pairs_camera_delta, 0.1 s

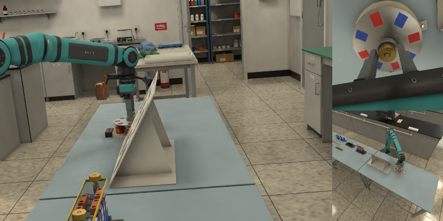R -142 7 1743, 8 97 24, -12 24 -96, 39. Base. Camera 488, -8 -97 -23

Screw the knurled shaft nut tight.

position x=+0 y=+1 z=+1 rotation rx=-2.5 ry=-31.1 rz=-7.3
